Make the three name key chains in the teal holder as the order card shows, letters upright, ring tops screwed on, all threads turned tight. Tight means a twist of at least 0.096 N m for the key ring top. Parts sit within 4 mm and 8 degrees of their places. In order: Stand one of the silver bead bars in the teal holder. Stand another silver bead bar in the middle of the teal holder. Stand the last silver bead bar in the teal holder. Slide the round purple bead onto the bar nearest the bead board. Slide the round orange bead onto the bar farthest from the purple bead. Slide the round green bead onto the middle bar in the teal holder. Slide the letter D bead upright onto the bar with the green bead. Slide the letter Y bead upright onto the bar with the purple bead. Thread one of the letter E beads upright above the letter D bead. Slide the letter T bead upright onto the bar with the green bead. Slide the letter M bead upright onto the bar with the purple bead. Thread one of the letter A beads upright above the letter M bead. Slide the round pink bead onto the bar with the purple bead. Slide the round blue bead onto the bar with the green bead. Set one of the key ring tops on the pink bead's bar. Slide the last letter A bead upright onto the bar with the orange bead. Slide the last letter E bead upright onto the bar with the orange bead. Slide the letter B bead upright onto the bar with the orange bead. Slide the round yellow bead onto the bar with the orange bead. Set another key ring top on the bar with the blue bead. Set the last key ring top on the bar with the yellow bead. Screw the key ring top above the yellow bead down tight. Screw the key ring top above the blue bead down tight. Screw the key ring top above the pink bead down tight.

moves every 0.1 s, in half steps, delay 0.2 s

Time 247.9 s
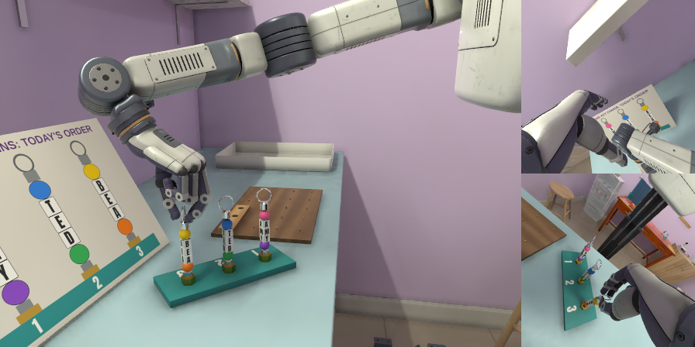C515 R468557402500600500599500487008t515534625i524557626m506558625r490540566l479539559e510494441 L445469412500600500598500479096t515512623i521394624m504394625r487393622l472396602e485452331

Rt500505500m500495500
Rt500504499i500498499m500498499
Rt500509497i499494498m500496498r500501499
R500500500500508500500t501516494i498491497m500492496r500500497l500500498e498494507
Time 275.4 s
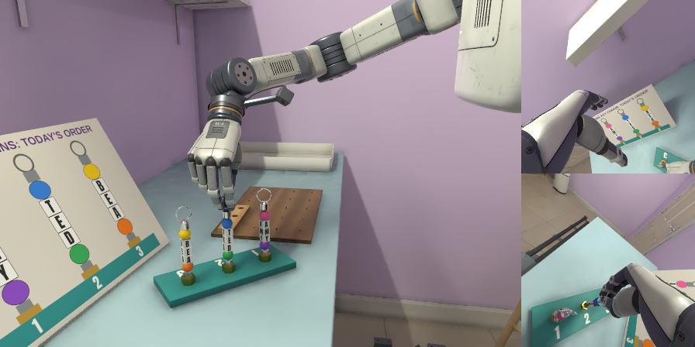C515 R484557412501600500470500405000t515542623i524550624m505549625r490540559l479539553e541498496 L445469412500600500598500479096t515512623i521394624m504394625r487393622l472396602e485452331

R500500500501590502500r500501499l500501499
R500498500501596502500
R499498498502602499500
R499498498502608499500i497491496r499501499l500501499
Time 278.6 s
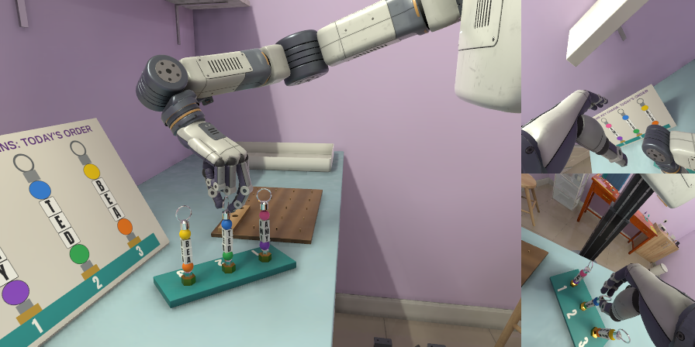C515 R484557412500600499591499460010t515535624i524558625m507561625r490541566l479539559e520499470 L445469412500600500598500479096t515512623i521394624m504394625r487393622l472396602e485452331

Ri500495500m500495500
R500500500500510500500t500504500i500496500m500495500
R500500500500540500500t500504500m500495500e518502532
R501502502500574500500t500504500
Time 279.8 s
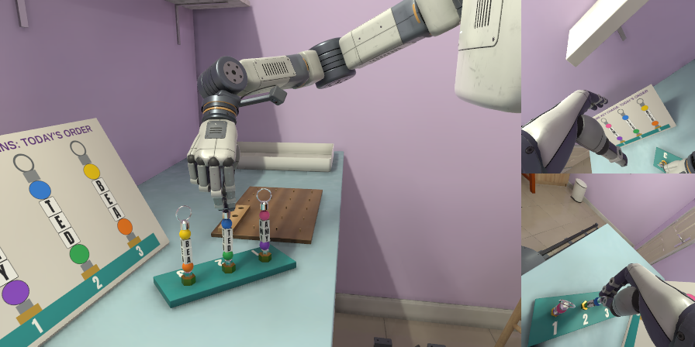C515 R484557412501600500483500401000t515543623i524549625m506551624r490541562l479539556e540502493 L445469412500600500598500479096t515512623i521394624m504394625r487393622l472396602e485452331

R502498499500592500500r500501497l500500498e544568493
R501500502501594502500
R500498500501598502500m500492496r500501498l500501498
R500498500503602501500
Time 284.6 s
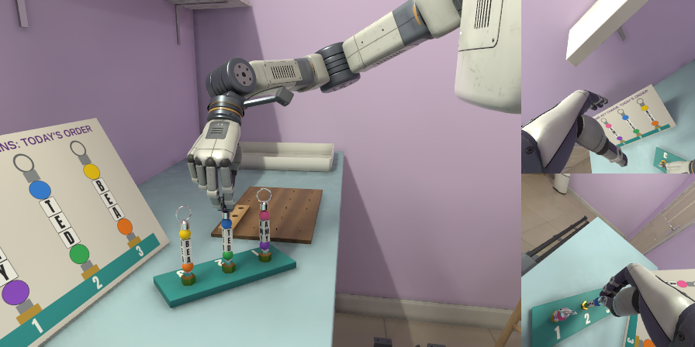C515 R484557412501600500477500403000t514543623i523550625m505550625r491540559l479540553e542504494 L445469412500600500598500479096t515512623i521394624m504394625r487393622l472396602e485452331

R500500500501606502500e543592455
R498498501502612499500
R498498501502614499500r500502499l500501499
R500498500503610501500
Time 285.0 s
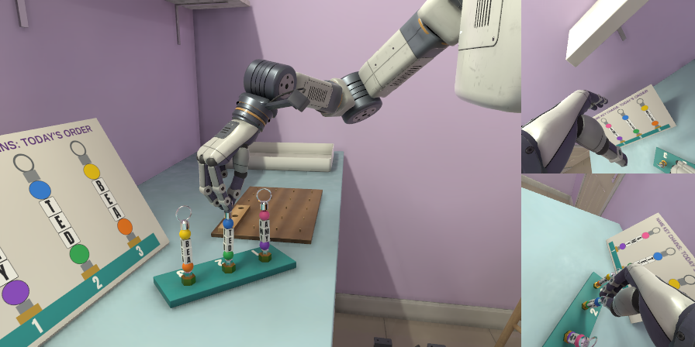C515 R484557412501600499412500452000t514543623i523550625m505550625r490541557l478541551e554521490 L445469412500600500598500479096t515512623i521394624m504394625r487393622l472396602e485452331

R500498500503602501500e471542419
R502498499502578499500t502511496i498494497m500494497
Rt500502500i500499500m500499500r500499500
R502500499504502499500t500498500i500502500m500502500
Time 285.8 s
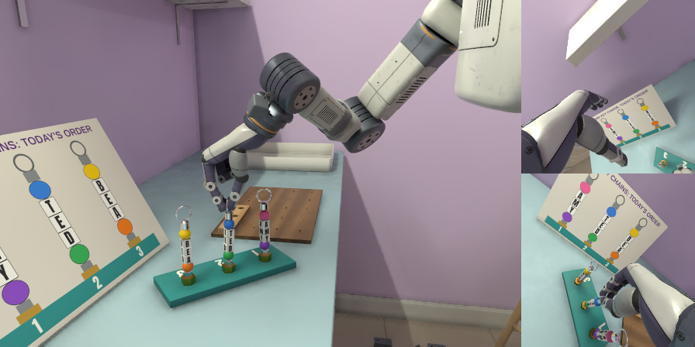C515 R484557412500600500404500527000t514540624i523553625m505554625r490542556l478542550e551534472 L445469412500600500598500479096t515512623i521394624m504394625r487393622l472396602e485452331

R501500502500408500500m501509500r500499506l500499504
R501500502500398500500i500502500
R501498502497394499500t500499500r500498503l500500502
R500498500497394499500r500500502e480432545
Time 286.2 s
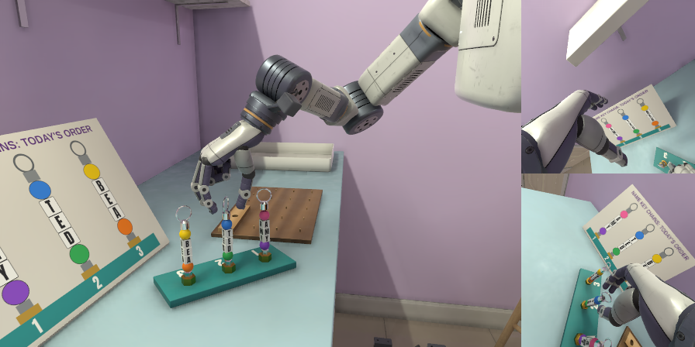C515 R484558412500600501405501470032t515524624i523571625m506571625r490541562l478540556e553527485 L445469412500600500598500479096t515512623i521394624m504394625r487393622l472396602e485452331

R498498501498398501500r500500502
R496498501498402501500l501500502
R498500501497400499500
R499500498497398499500t500503500i500498500m500498500l501499502
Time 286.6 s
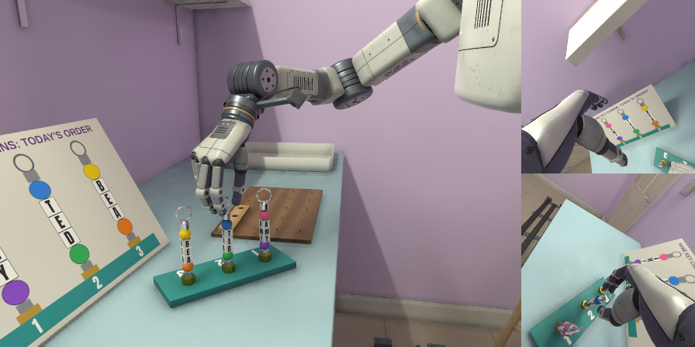C515 R484557412500600501451501413032t515523624i523571625m506570625r490540565l478540558e550513494 L445469412500600500598500479096t515512623i521394624m504394625r487393622l472396602e485452331

R499500498497396499500t500505500i500495500m500495500
R499500498499390498500
R499500498500390500500t500505500i500495500m500495500
R501498497500394500500t500504500i500495500m500495500
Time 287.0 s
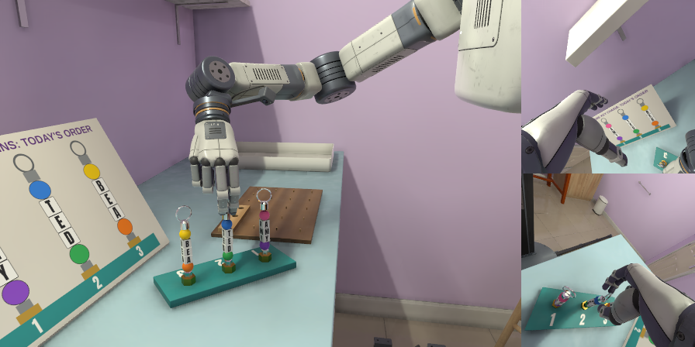C515 R484557412500600500525500403026t515526624i523567625m506567625r490540566l479539560e539510487 L445469412500600500598500479096t515512623i521394624m504394625r487393622l472396602e485452331

R502498499502410499500t500502500i500498500m500499500
R500498500502428499500t501505498i500497499m500498499l500500499
R500500500502450499500t500504500i500495500m500495500l500501500e470482464
R500502500502468499500i500496500m500496500
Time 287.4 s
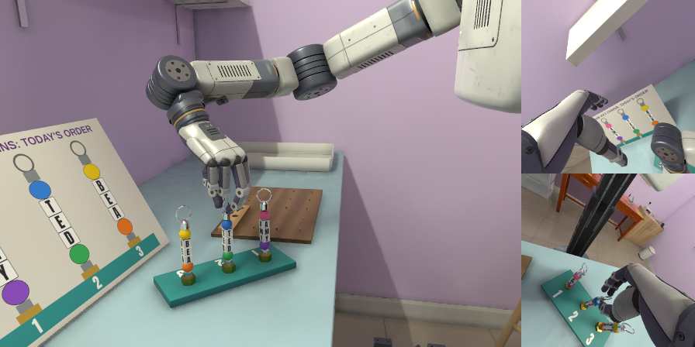C515 R484557412500600499583500444017t515531624i523563625m506563625r490540566l479539560e525506473 L445469412500600500598500479096t515512623i521394624m504394625r487393622l472396602e485452331

R501500502502482499500i500496500m500496500
Rt500503500i500495500m500495500
R500500500500500500500t500504500l500499500
R500500500500504500500t500505500i500495500m500496500
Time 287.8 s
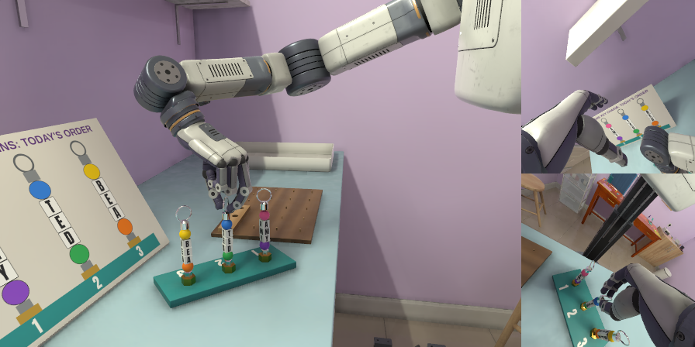C515 R484557412500600500593500463009t515534624i524558625m506558625r490540566l479540560e521504468 L445469412500600500598500479096t515512623i521394624m504394625r487393622l472396602e485452331

R500500500500528500500t500504500i500495500m500495500
R500500500500562500500t500504500
R501502502500588500500i500499500m500499500
R501500502500604500500t501509496i499496498m500496497r500501499l500501499e561518574
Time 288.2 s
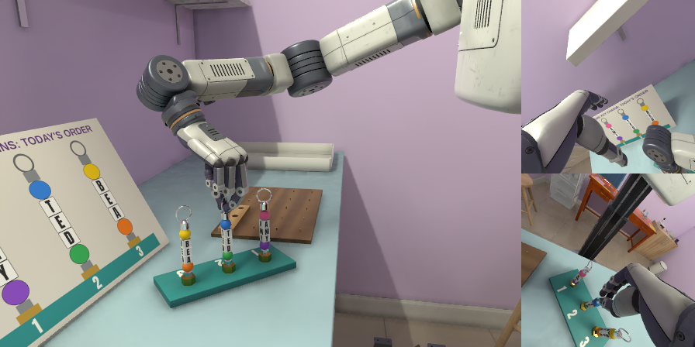C515 R484557412500600500586500450000t515539624i524552626m506553626r490540566l479539560e522504469 L445469412500600500598500479096t515512623i521394624m504394625r487393622l472396602e485452331

R501500502500612500500t502517493i498493496m499492495r500500497l501500497
R501500502498612501500t503519491i497491495m499490494l501500497
R500500500498610501500i498492496m499491495r500500497l501500497
R500498500498608501500m499492496r500500497l501500497e568518546
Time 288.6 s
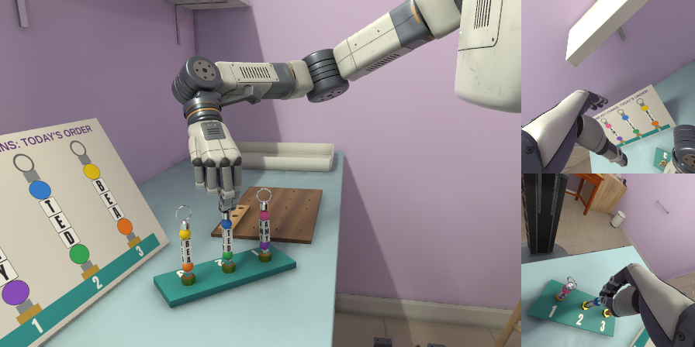C515 R484557412500600501538501407000t515542623i523550625m506552625r490540565l479539559e534508483 L445469412500600500598500479096t515512623i521394624m504394625r487393622l472396602e485452331

R501498497500608500500r500500497e572554517
R501498497501610502500r500500497l500500498e575594477
R500498500501612502500i497492497r500500497l500500498e564600453
R499498503501614502500
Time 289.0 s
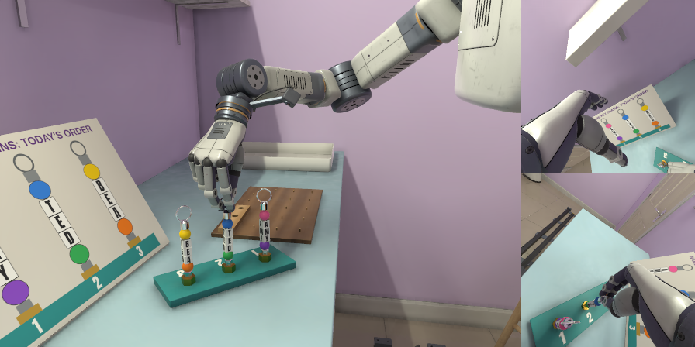C515 R484558412501600500451501413000t515544623i524550624m506552624r491540560l480539555e549515492 L445469412500600500598500479096t515512623i521394624m504394625r487393622l472396602e485452331

R498498501503614501500r499501498l500501498
R500498500503614501500
R500498500503608501500
R502498499502596499500t502515494i498491496m500493497r500501499l500501499
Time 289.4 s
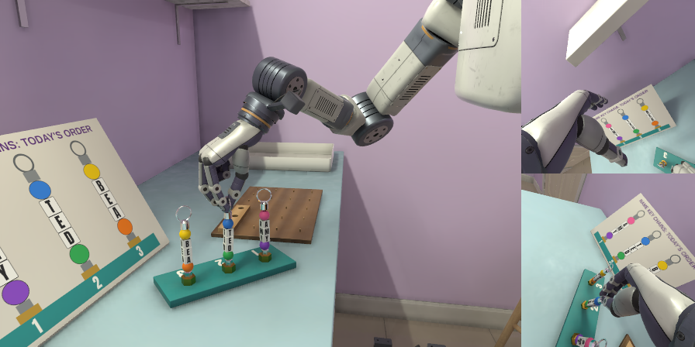C515 R484557412501600499402500478000t515544622i523551625m506552624r490540557l479540552e558533481 L445469412500600500598500479096t515512623i521394624m504394625r487393622l472396602e485452331

R501498497502566499500t501507497i499496498m500496498r500501500
R501498497502526499500t500499500i500501500m499500500r500500501l500499500
R502500499502496499500t500498500i500503500m500502500r500499501l500499501
R501500502502482499500t500497500i500505500m500504500
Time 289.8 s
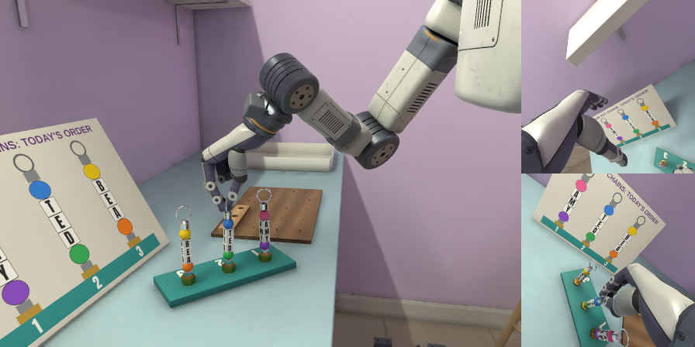C515 R484557412500600499406500535000t514543623i523550625m506552625r490541557l478541551e556542464 L445469412500600500598500479096t515512623i521394624m504394625r487393622l472396602e485452331

R501500502500462500500t501488501i500513501m500513500r500500502l501500502
R500500500500440500500t501482501i500517501m500517500r500500504l500500503
R498500501500420500500r500499504
R500500500500404500500i500507500r500501504l500501504
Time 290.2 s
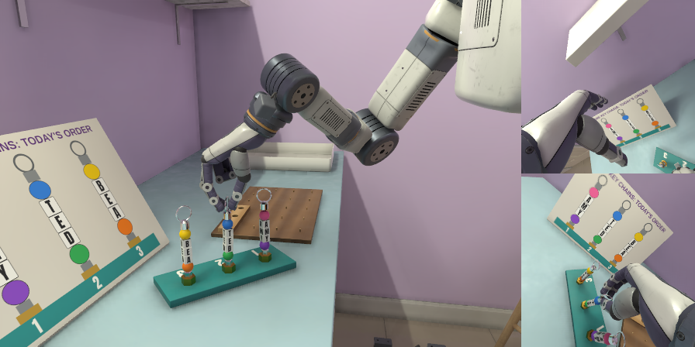C515 R484557412500600500401500515011t515535623i524560625m506561625r490540559l479540553e557540467 L445469412500600500598500479096t515512623i521394624m504394625r487393622l472396602e485452331

R501500502498396501500i500503500r500501504l500500503
R501498502497392499500
R498498501497390499500r500500502l500500501
R498498501498392501500l501500501
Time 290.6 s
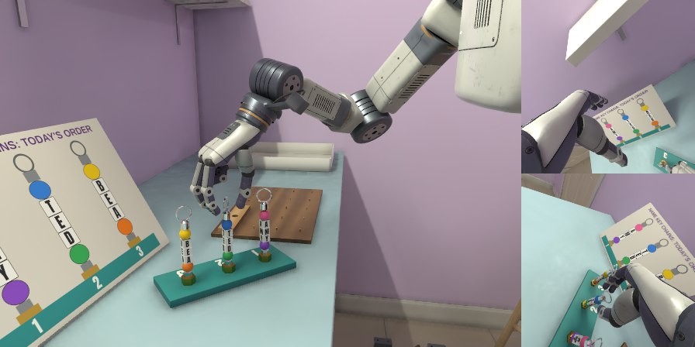C515 R484558412500600501415501447033t515523624i523570626m506571625r490541564l478540557e558531483 L445469412500600500598500479096t515512623i521394624m504394625r487393622l472396602e485452331

R498500501496392501500
R498500501497388499500r500500501
R499500498497388499500t500509501i500494500m500490501l500499501
R499498498497388499500
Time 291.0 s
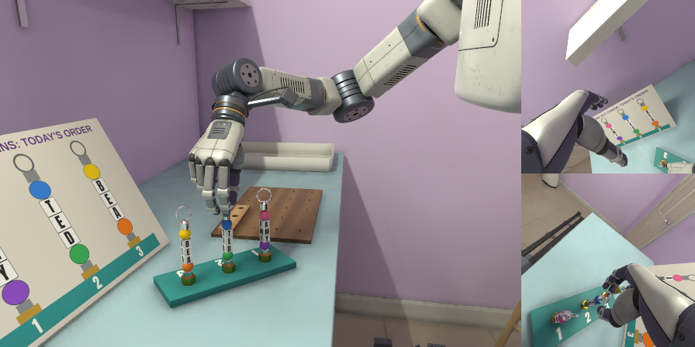C515 R484558412500600501480501402033t515523624i523571626m506571625r490540566l479540558e549520488 L445469412500600500598500479096t515512623i521394624m504394625r487393622l472396602e485452331

R501498497499388498500t500504500i500494500m500495500
R501498497500392500500t500501499i500498499m500498499
R499500498500404500500t501509498i500494499m500495498r500500498l500500499
R499500498502424499500t500503500i500497500m500499500r500499500l501500500e448456457
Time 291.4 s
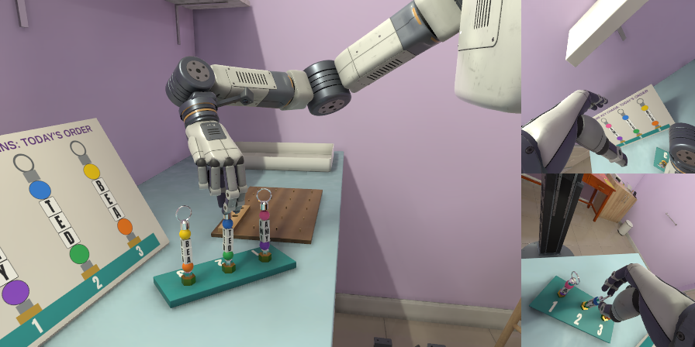C515 R484557412500600500549500413019t515530625i524565626m506562626r490540566l479539559e534515478 L445469412500600500598500479096t515512623i521394624m504394625r487393622l472396602e485452331

R500500500502446499500t500502501i500497501m500496501r500499500l500500501e459452474
R501498502502464499500t499501501i500496501m500497501r500500501l500500501
R501500502502480499500t500503500i500495500m500495500e483482489
Rt500505500i500493500m500494500
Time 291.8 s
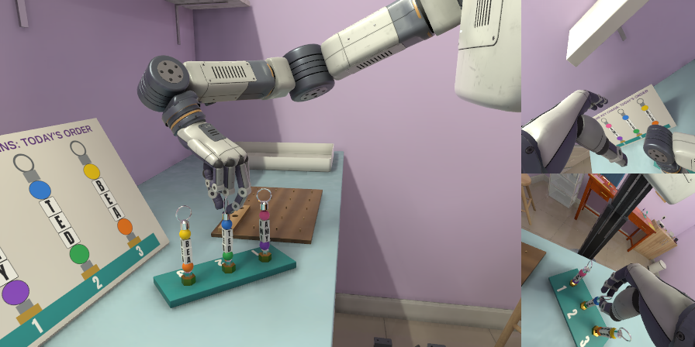C515 R484557412500600500590500457012t515534624i524561626m506559626r490540566l479539560e523507469 L445469412500600500598500479096t515512623i521394624m504394625r487393622l472396602e485452331

R500500500500498500500t500505500i500493500m500495500
Rt500504500m500495500
Rt500505500i500496499
Rt500506498i499495498m500497498r500500499
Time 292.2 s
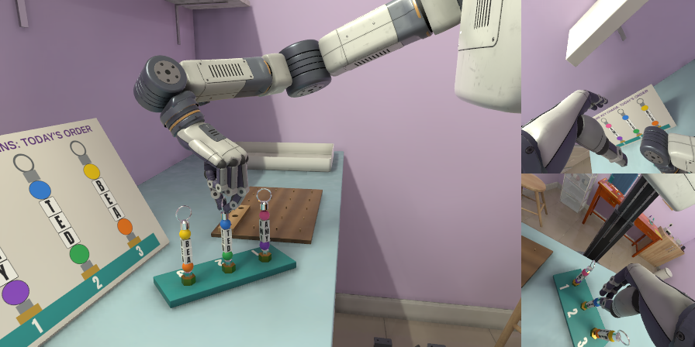C515 R484557412500600500593500463000t515539625i524553626m506553626r490540566l478539560e521504467 L445469412500600500598500479096t515512623i521394624m504394625r487393622l472396602e485452331

R500500500500502500500t501513495i498492497m500494496r500500497l501500497
R500500500500526500500t503520491i497489496m499490494
R500500500500560500500r500500497
R498498501500588500500t503519492i497489495m499490495r500500497l501500497e546516562
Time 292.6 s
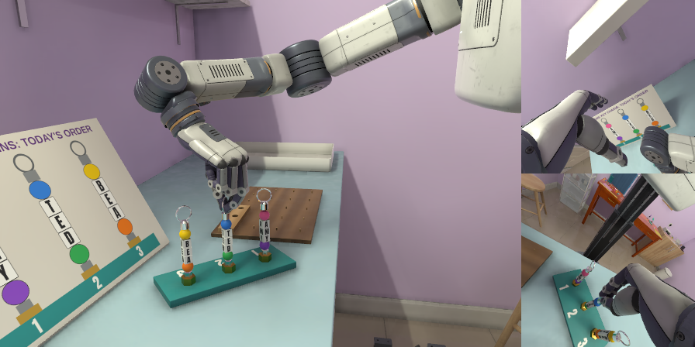C515 R484557412500600500592500460000t515542624i524550625m506551625r490540564l479539558e521504468 L445469412500600500598500479096t515512623i521394624m504394625r487393622l472396602e485452331

R499498503500604500500r500500497
R499498503500610500500r500500497
R501498502499614503500m499490495r500500497l500500498
R500498500499612503500
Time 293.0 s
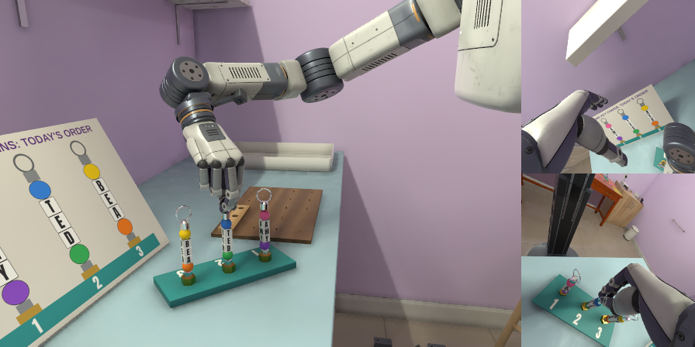C515 R484558412501600501548500412000t515543623i525548625m506551625r491540561l480539555e530508479 L445469412500600500598500479096t515512623i521394624m504394625r487393622l472396602e485452331

R500498500501610502500e568518548
R500498500500606500500r499501498l500501498e570550517
R500498500501606502500e569580486
R501500502501610502500
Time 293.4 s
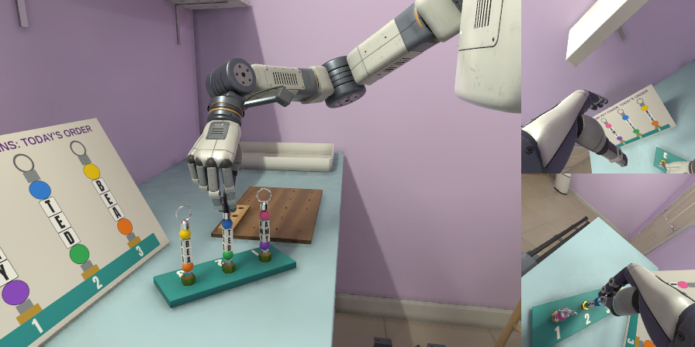C515 R484558412501600500469501405000t515543623i525548625m506551625r491540559l479539553e545512491 L445469412500600500598500479096t515512623i521394624m504394625r487393622l472396602e485452331

R501498502501612502500r500502499l500501499e534564460
R500498500503612501500
R498498501502614499500
R500498500502608499500
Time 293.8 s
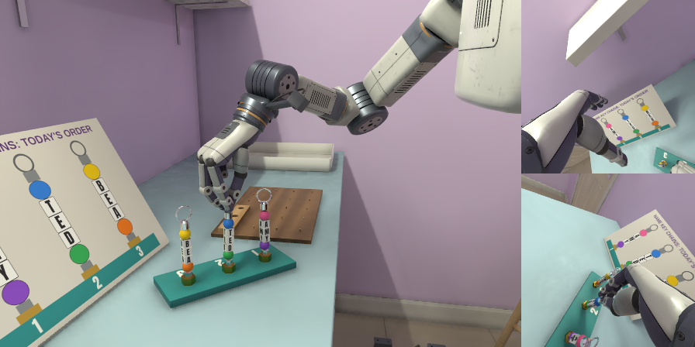C515 R484558412501600499410500456000t514543623i525548625m506551625r490541557l478541551e557527487 L445469412500600500598500479096t515512623i521394624m504394625r487393622l472396602e485452331

R501498497502598499500
R501498497504572499500
R502498499504536499500t504519492i495489495r500501499l500501500
hold
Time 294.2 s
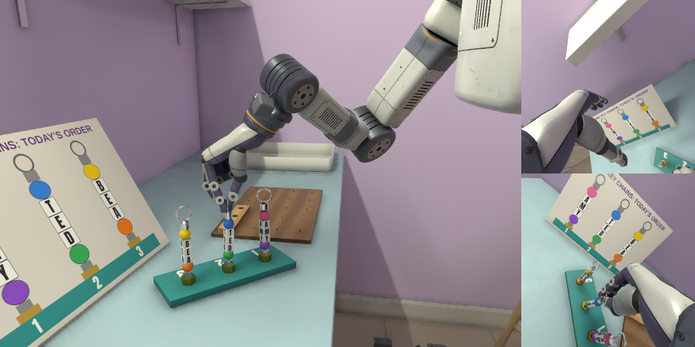C515 R484557412500600498404500529000t515543623i525548625m506551625r490542556l478541551e556539469 L445469412500600500598500479096t515512623i521394624m504394625r487393622l472396602e485452331

hold
hold
R501500497500496500500t502510497i497494498m500495498
R501500497500492500500t499500500i500499500m500499500
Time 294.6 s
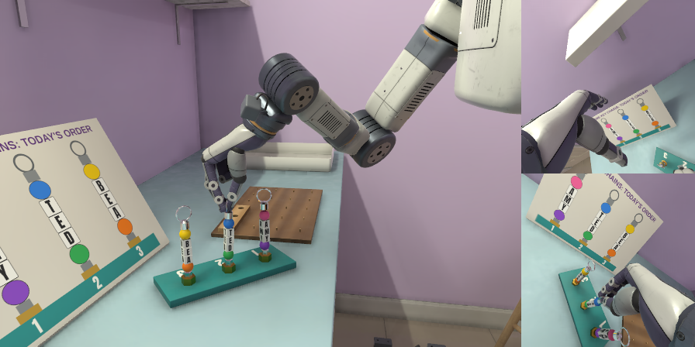C515 R484557412500600500407500537000t515543623i525548625m506551625r490543556l478542551e554541464 L445469412500600500598500479096t515512623i521394624m504394625r487393622l472396602e485452331

R502500499499484498500t500498500i501503500m500502500
R501500502499476498500t500496500i501506501m500504500
R499500503500454500500t500490499i501513499m500512499r500499502l500499501e509478548
R498500501500430500500t500479499i500525498m500519499r500497503l501498505
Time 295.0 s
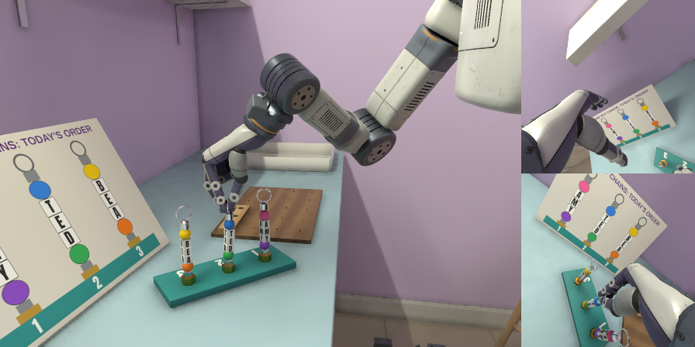C515 R484557412500600500404500529000t514540624i526549625m506552625r490543556l478542551e555540466 L445469412500600500598500479096t515512623i521394624m504394625r487393622l472396602e485452331

R501500502500412500500t500484500i499518499m500515500r500498506l500499503
R501498502498402501500t500492501r500499504l501499505
R498498501498394501500i498502501l500499504
R498500501498390501500i499500500r500500502
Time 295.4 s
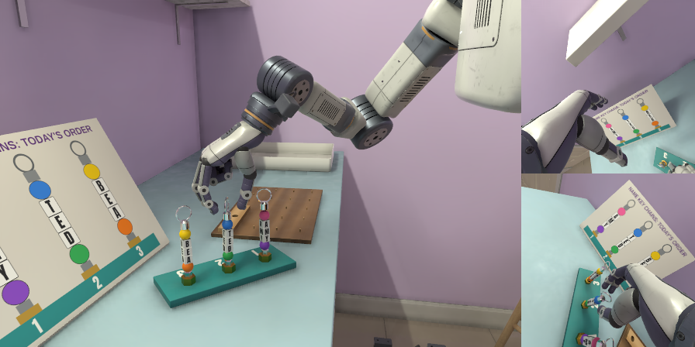C515 R484558412501600501403501475033t515522624i525571625m507570625r490540560l478540554e557534478 L445469412500600500598500479096t515512623i521394624m504394625r487393622l472396602e485452331

R498500501497392499500r500500502l500499502
R498498501497394499500r500500502l501500502
R498498501498392501500r500500502
R500498500498388501500t500506500i500496500m500496500r500500503
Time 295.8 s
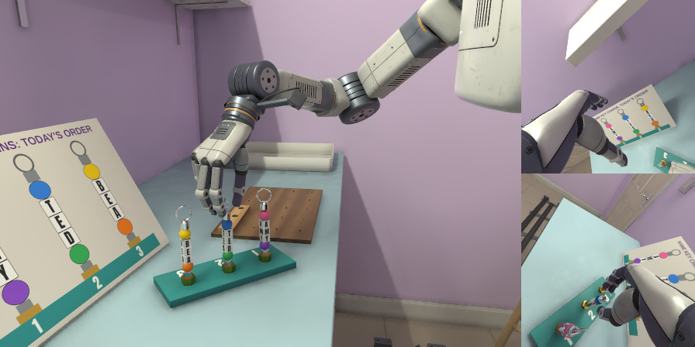C515 R484558412501600501450501414034t515522625i524571625m507571625r490540563l478539559e553521490 L445469412500600500598500479096t515512623i521394624m504394625r487393622l472396602e485452331

R499498498497386499500i500490500m500490500
R499500498499388498500t500506500i500495500m500495500
R499500498499390498500t500505500i500495500m500495500
R500498500499396498500t501506498i499498499m500498499
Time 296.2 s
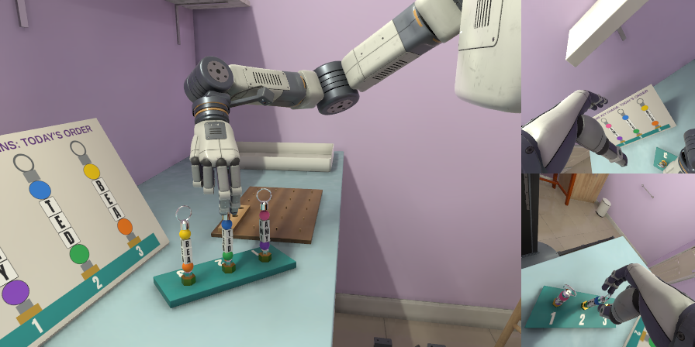C515 R484557412499600500529500404022t515527625i524565625m507565625r490540566l479539560e540515484 L445469412500600500598500479096t515512623i521394624m504394625r487393622l472396602e485452331

R500498500500412500500t502518494i498491497m499491497r500500497l500500498
R500500500502432499500t500505498i499498499m499498499r500500499l500500499e456464461
R501500502502452499500t501511497i499495499m499495498r500500498l500500498
R501498504502472499500t499493503i501503502m500500502r500500502l500500501e481472490
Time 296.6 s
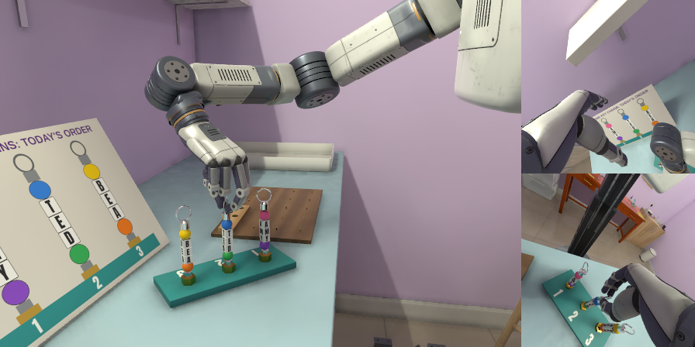C515 R484557412500600499580500441009t516536623i523560624m506561624r490540566l479539559e526510471 L445469412500600500598500479096t515512623i521394624m504394625r487393622l472396602e485452331

R503500503502486499500t499495503i501500502m501499502
Rt499496503i501499501m501499502
R500502500500500500500t500501501i500496500m500496500
R500500500500502500500t500504500i500495500m500495500
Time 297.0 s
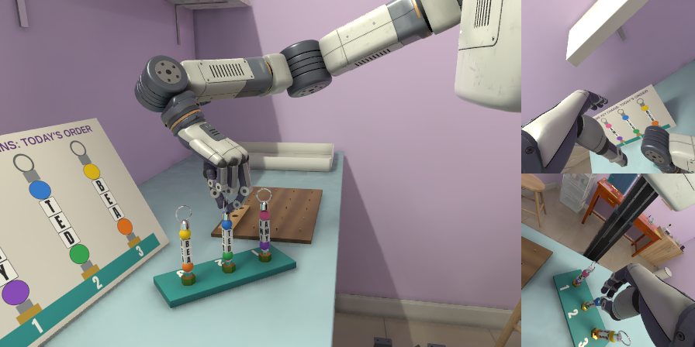C515 R484557413500600500593500463007t515536624i523559625m506558625r490540566l479539559e522504468 L445469412500600500598500479096t515512623i521394624m504394625r487393622l472396602e485452331

R500500500t500505500i500496500m500495500
R500500500500502500500i500495500m500496500
Rt500503499i500497499m500499499
R500500500500504500500t501513494i499494497m499494496r500500498l500500498
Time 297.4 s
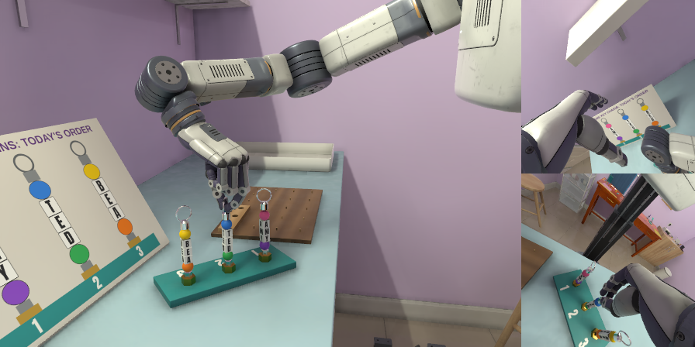C515 R484557413500600500592500462000t515540624i524554625m506553625r490540566l479539559e522504468 L445469412500600500598500479096t515512623i521394624m504394625r487393622l472396602e485452331

R500500500500514500500t502517492i498493496m499492495r500500497
R500500500500526500500t502517493i498493497m499491496l501500497
R500498500500542500500t503518492i498491496m499490495r500500497
R500498500500558500500i498491496r500500497l501501498e530510542
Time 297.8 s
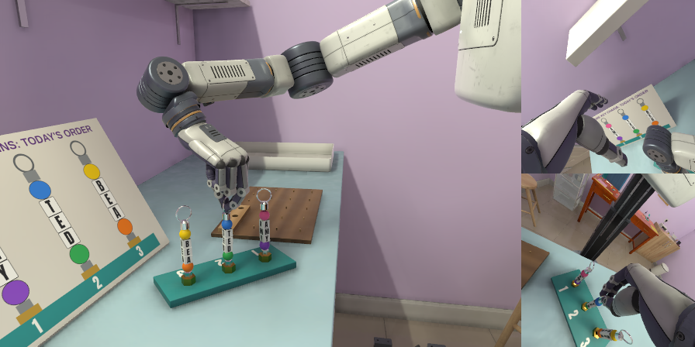C515 R484558412500600500591500457000t515544623i523551624m506552624r490540565l478539558e522505469 L445469412500600500598500479096t515512623i521394624m504394625r487393622l472396602e485452331

R502498499500566500500t503518492l500500498
R500498500501564502500t504521489i497489495m500488493r500500497l500500498
R500498500499556503500t504524487i496488494m500487492l500500498
R500498500498546501500t505526486i496487494m501486492r499500497l500501498
